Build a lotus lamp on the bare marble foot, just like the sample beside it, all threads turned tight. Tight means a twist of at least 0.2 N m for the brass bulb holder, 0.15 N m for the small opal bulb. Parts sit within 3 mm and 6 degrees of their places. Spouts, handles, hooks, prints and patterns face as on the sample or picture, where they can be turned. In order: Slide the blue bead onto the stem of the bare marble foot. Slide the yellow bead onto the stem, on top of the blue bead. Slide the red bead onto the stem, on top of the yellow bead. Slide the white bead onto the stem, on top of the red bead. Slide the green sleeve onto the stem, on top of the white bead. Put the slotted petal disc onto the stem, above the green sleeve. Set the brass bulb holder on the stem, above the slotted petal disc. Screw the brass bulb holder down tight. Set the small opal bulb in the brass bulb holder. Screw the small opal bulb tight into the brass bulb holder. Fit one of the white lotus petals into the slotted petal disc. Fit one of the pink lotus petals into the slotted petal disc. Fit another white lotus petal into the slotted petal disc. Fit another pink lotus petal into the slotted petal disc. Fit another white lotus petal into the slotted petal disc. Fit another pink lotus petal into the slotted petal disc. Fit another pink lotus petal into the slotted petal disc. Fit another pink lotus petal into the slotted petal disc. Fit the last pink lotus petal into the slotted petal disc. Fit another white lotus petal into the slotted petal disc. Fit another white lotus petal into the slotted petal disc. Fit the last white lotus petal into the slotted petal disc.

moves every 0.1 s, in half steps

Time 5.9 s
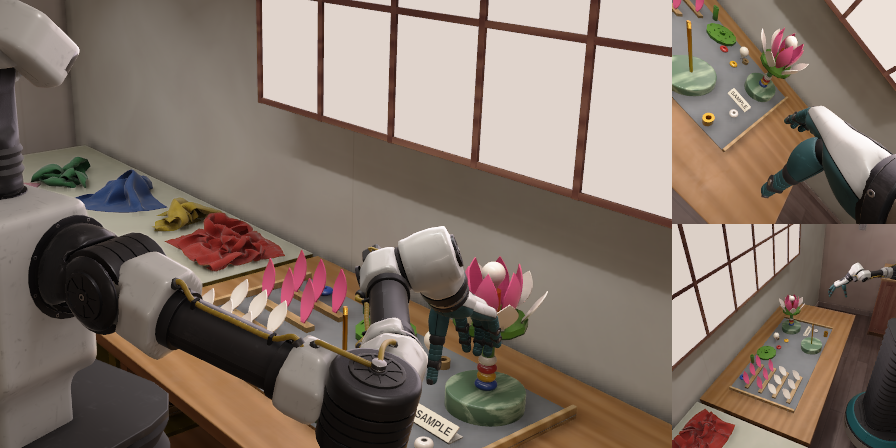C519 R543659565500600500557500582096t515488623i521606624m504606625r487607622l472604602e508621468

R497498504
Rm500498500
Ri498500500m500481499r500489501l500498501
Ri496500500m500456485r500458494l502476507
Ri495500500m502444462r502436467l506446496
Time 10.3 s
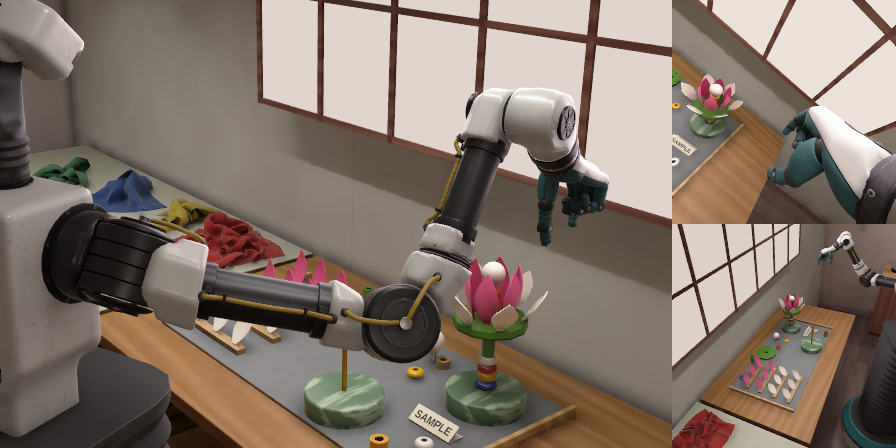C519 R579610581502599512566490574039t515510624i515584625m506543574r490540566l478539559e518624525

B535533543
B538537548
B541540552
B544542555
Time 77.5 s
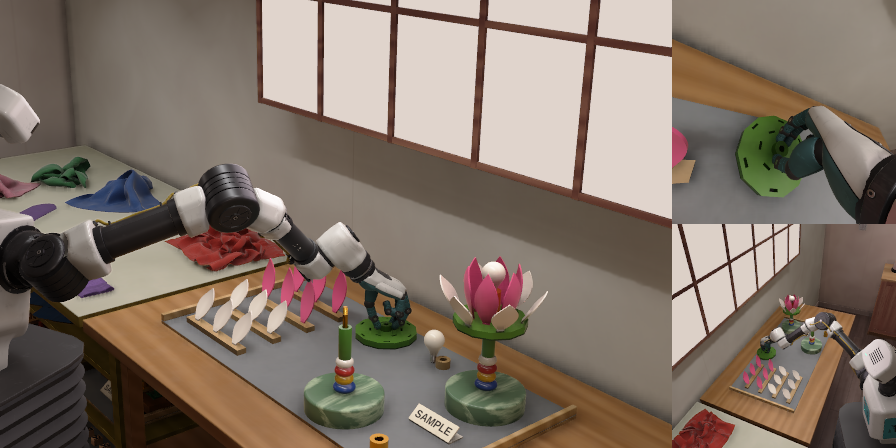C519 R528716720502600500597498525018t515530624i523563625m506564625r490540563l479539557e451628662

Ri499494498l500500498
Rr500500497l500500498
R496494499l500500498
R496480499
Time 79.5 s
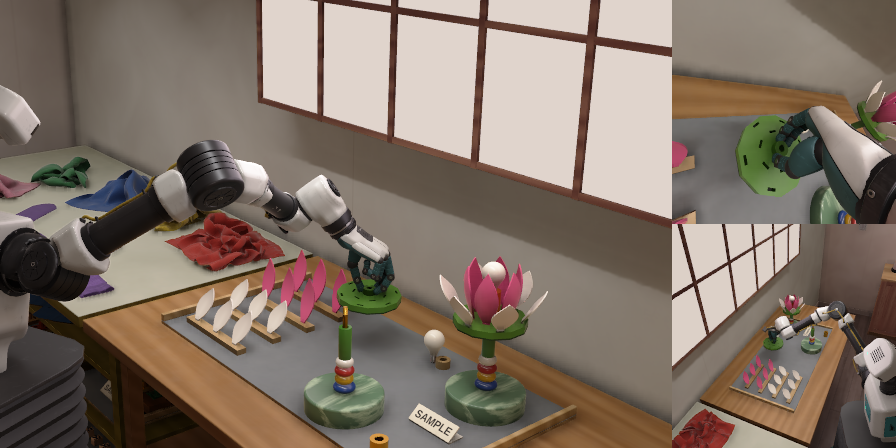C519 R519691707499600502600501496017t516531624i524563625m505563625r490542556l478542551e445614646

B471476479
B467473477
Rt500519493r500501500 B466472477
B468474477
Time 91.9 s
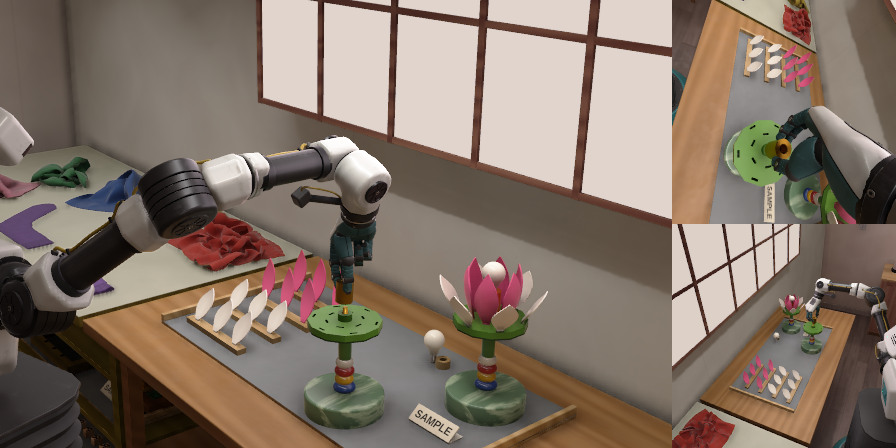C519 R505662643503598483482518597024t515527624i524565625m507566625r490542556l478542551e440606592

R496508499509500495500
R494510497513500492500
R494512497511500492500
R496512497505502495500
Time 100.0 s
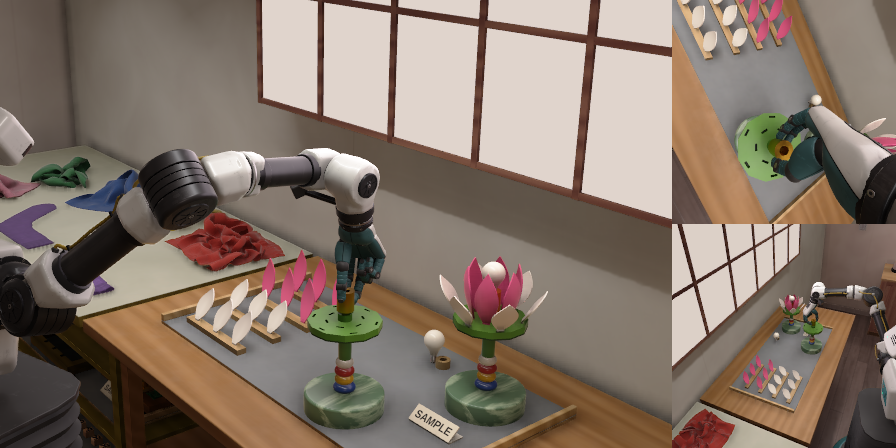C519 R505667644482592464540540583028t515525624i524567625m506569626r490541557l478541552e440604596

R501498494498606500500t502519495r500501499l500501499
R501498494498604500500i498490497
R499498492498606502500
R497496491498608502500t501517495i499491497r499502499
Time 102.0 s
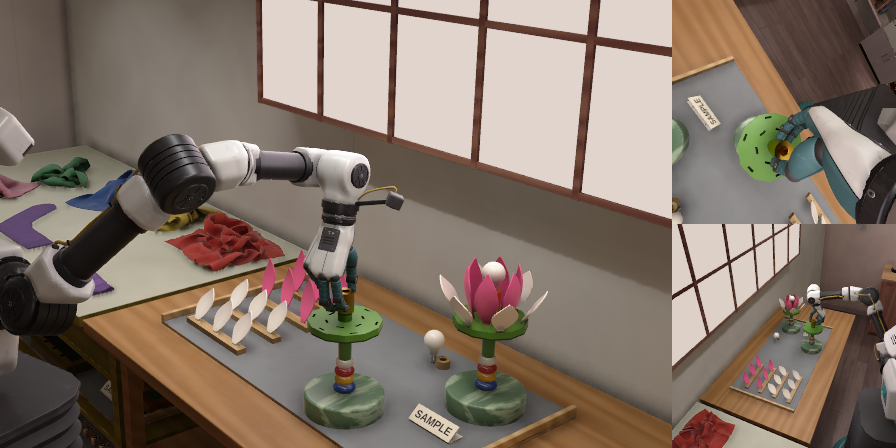C519 R505668643519592534455539420028t516525624i524566625m506568625r490543556l478542551e438600605

hold
R496494501t500513497i499494499m500493498
R496492501502496498500t500503500i500499500m500498500
R496492499502478498500t500498500i500502500m500502500
R498492498502452498500t500496500i500503500m500504500
R502494498502422498500t499495500i500504500m500505500
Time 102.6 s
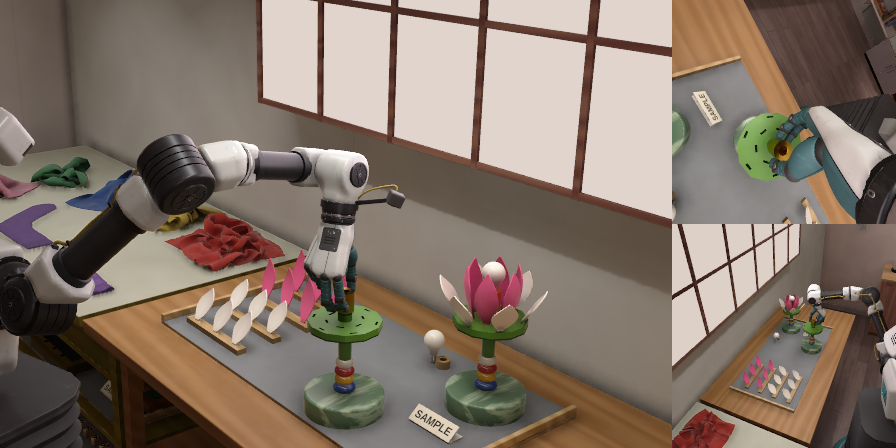C519 R505667643515592537466540415033t516522625i525569625m506570626r490543556l478542551e438600604

R504494499502400498500m500504500
R506496499502388500500t500498500
R506498501500384500500i500501500r500499502l500499501
R506498503500386500500t500501500i499501500r500498504l501498503
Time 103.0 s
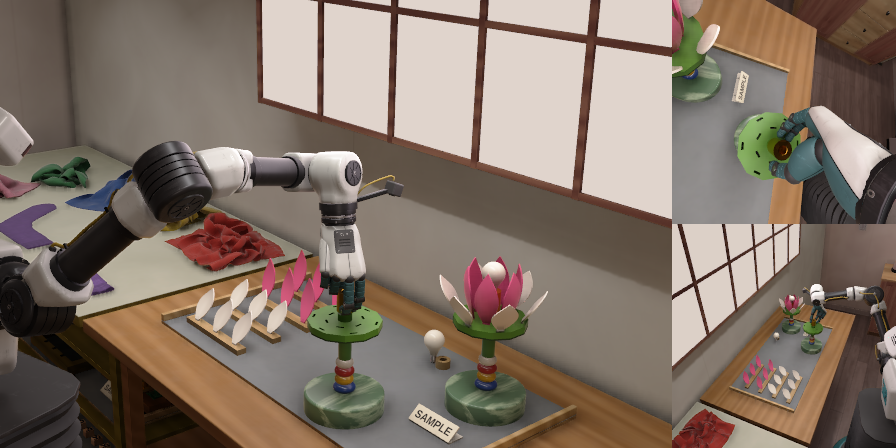C519 R505667643486591538530541414039t516519625i525572625m506574626r490543556l478542551e438602597

R503496505500386498500t499501500i499501500r500499503l501498506
R501496506500384498500i499501500r500499506l500499504
R499496506500386498500
R499496508500386500500i500501500r500500504l500500502
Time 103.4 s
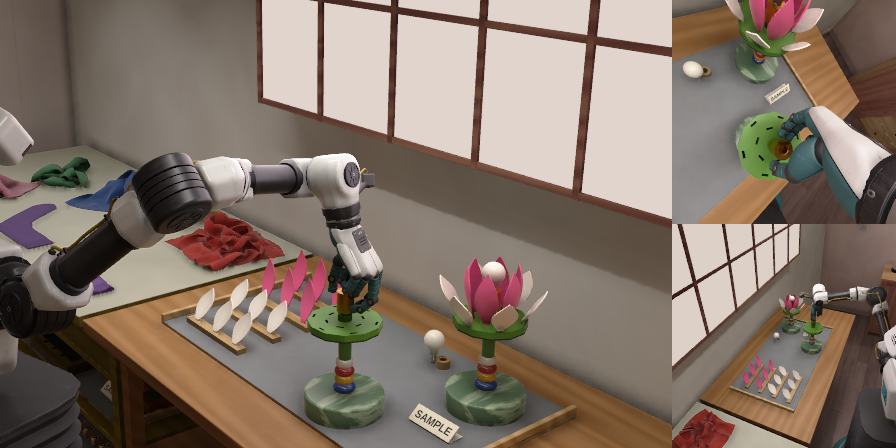C519 R505667643464591518582541459039t515520625i524573625m506574626r490541562l478540556e439604591

R499496508500386500500r500500502
R497496508500386500500r500500502
R495496505500388500500l501500502
R493496505500392500500
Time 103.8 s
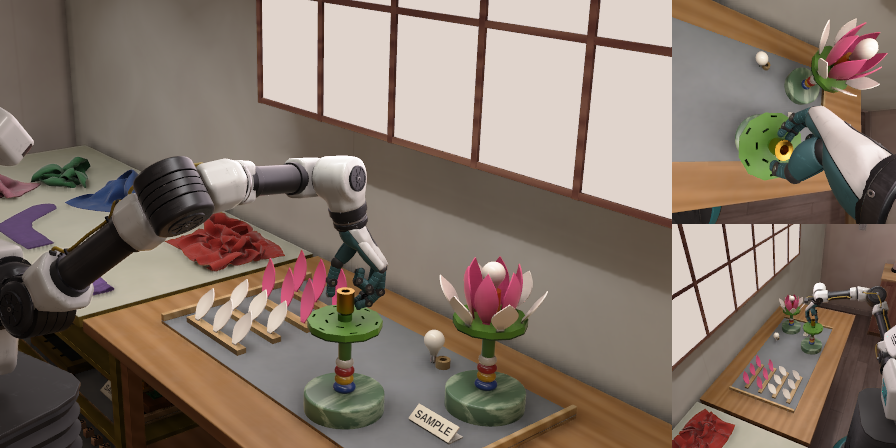C519 R505667643461591487587541527039t515520625i524574625m506574626r490541565l478540558e439605591

R493496505502394498500r500499501
R491496505502394498500l500499501
R491496503500396500500
R490496500500394500500
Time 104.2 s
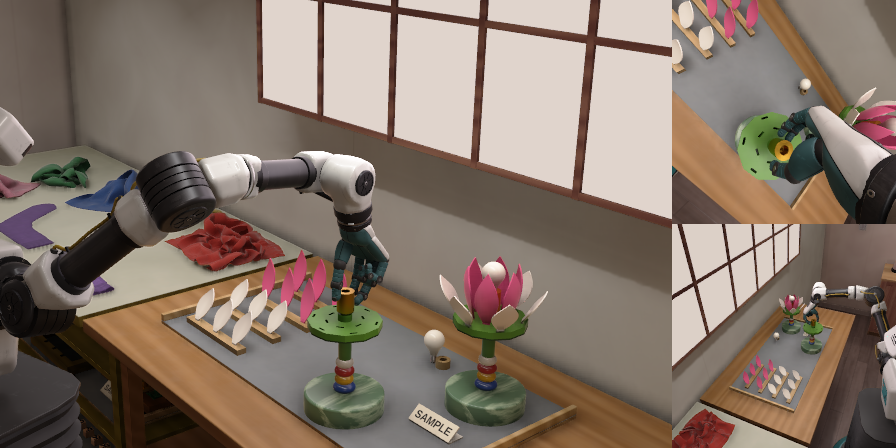C519 R505667643478591466548541577039t515520625i524574625m506574626r490540566l478539560e440604595

R490496500500392500500
R490496498500390500500
R490496498500388500500
R488496498500386500500
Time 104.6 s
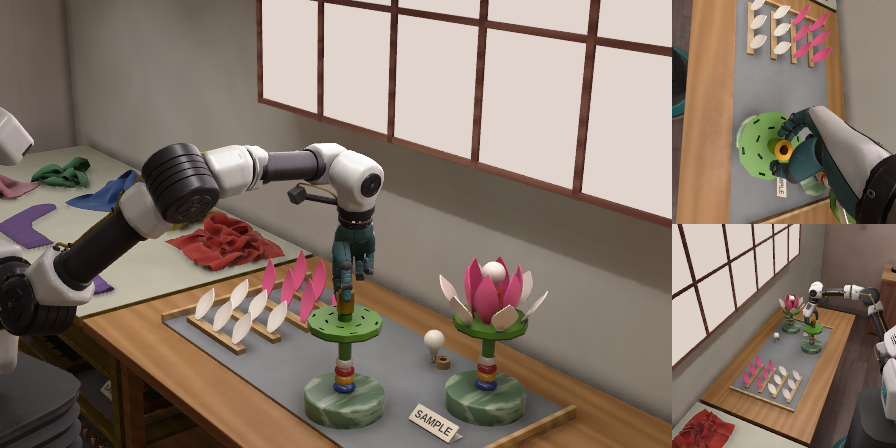C519 R505667643507591459484541590039t515520625i524574625m506574626r490540566l478539560e440603602

R488496496502386500500
R491496494502386500500
R493496493500384500500
R493498493500384500500
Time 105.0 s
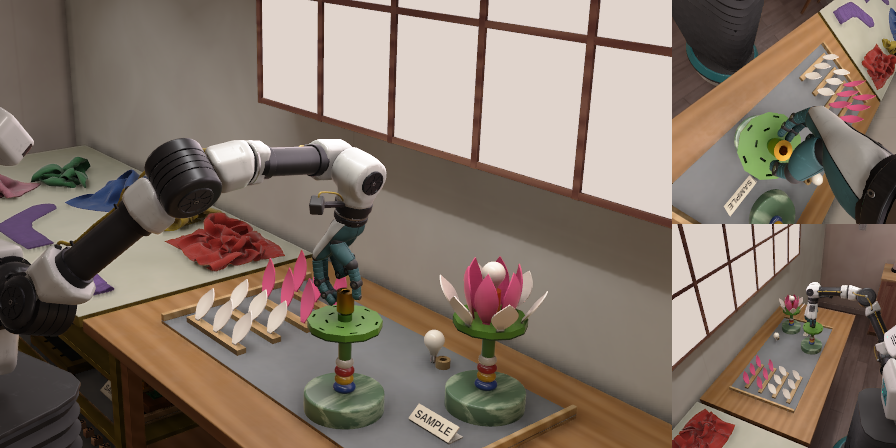C519 R505667643533591476426541553039t515520625i524574625m506574626r490540566l478539560e440603608

R493498491500386500500
R495496491500386500500
R497496491500384500500
R497496491500394500500
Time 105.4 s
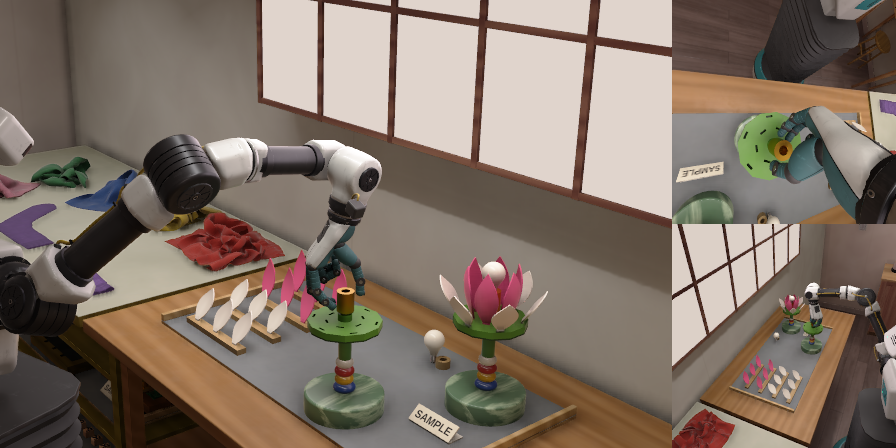C519 R505667643540591506410541486039t515520625i524574625m506574626r490540566l478539560e439602609

R497496493500414500500
R499496496500444500500
R498496498500472500500
hold
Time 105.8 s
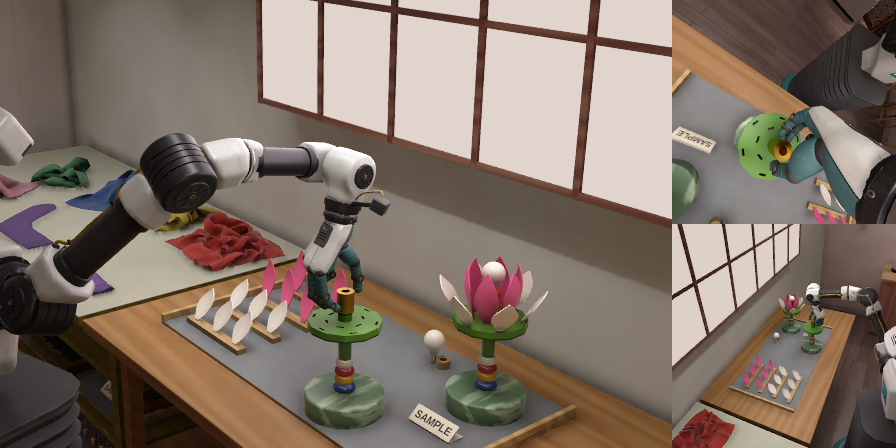C519 R505667643534591523424540449039t515520625i524574625m506574626r490540566l478539560e439601607

hold
Rt500505500i500495500m501495500
R496498501500504500500t500506500m501494500
R496498501500522500500i500495500
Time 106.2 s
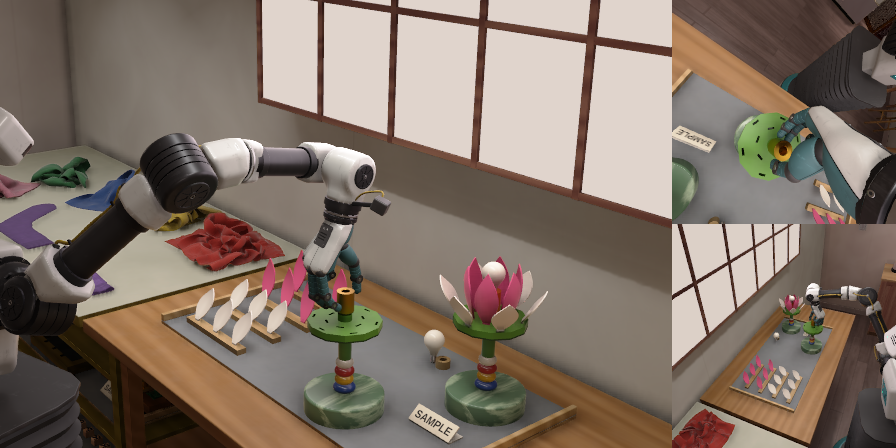C519 R505667643534591522424540449033t515523625i524571625m507570626r490540566l478539560e439601607

R495500503500546500500t500500499i500495500m500494500
R495500503500576500500t500504499i500498500m499497499
R495500505500598498500t501512498i499496499m499494498r500501498l501501498
R497498508500612498500t502521495i499493498m499492496r500500497
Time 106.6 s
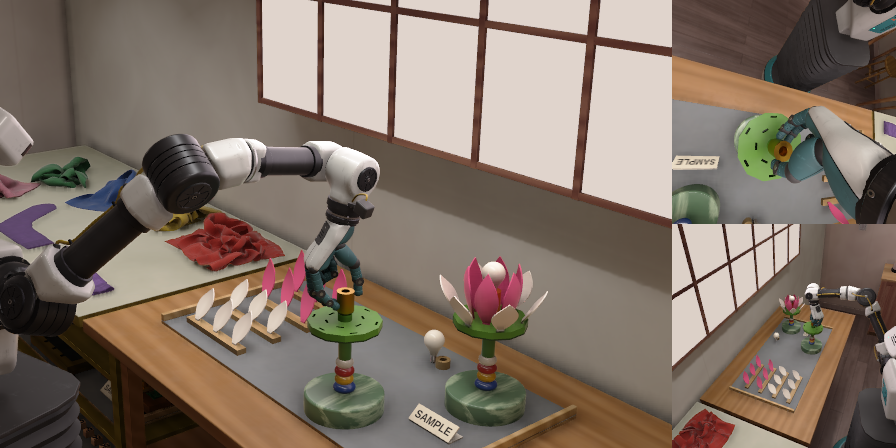C519 R504667643540591505409541488031t514523624i524568626m506568626r490540566l478539559e439602609

R499498508500614500500t503523494i499492497m500491496l501501497
R501498506500614500500i499491498m500489496r500500497
R501498506500614500500r500500497l501500498
R501498504500616498500l500500498
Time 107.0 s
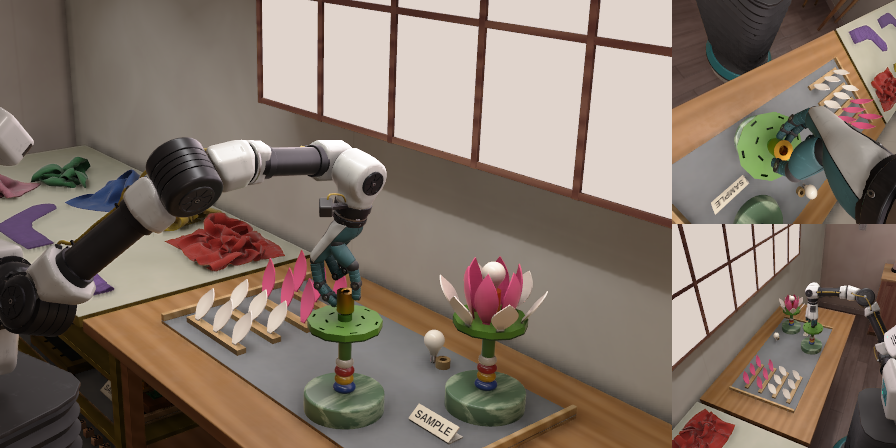C519 R505667644532592476426540554029t515525624i524568625m506569625r490540562l479540556e441603608

R502498502500616498500r500500497l500500498
R504498501500616498500
R504498501498614498500r500501497l500501498
R504498499498612500500
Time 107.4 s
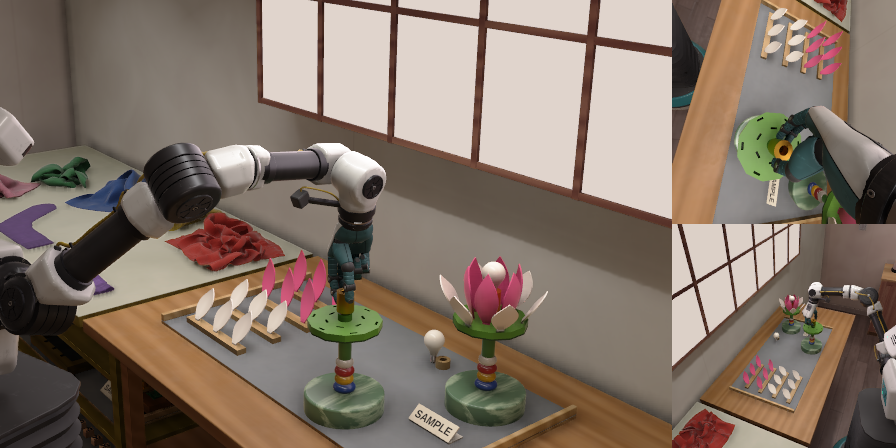C519 R505667644506592460485540590028t514525624i524568625m506569625r490540559l478540554e440603602

R502498498498610500500
R503498496498608500500r500501498l500501498
R501498494498606498500
R501498494498606500500
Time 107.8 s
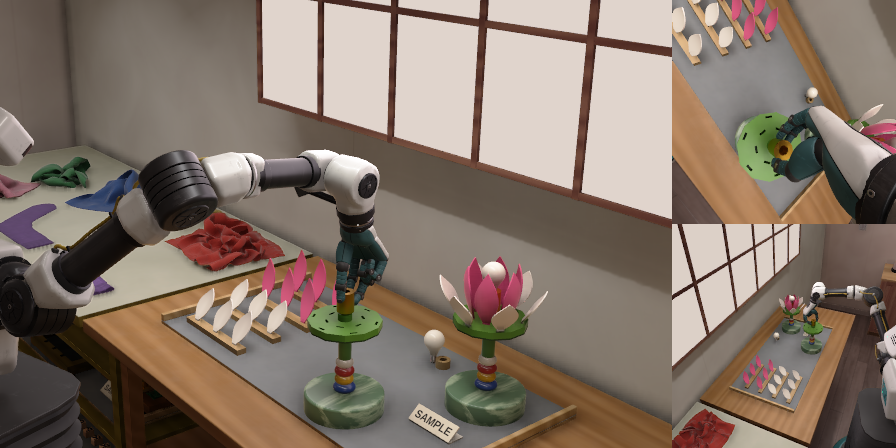C519 R505667644478592467549540577028t514525624i524568625m506569625r490541557l478542552e440604595

R499498494498606500500r500501499
R499498494496606501500
R497498493496606501500
R495498491498610502500
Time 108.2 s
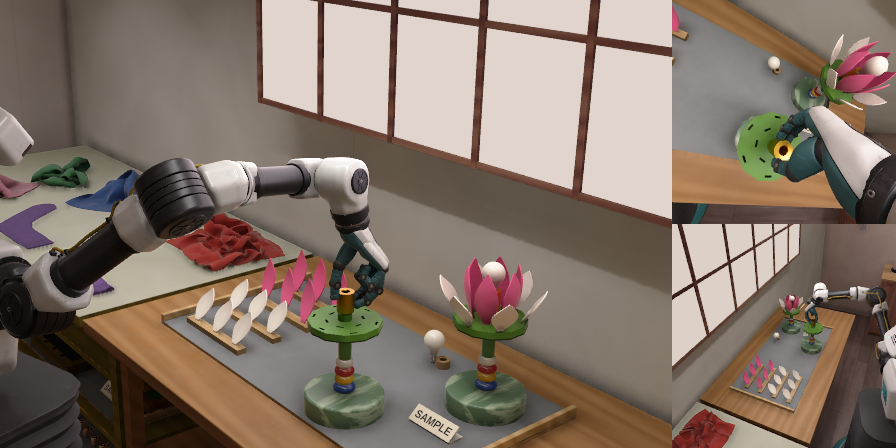C519 R506667643461591489588541526029t514525624i524568625m506569625r490542556l478542551e439605590

R493498491498614500500
R493498491498614502500
R491498493498614502500
R491498494500614502500
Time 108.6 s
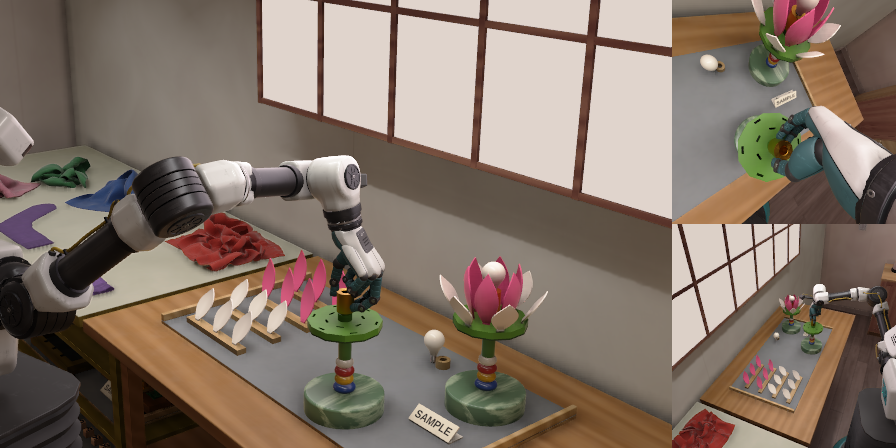C519 R506667643465592519581540458028t514525624i524568625m506569625r490542556l478542551e439604590

R489498494500614502500
R488498496502614502500
R488498496502616502500t504520494i498490497r499501500
R488498498502616502500
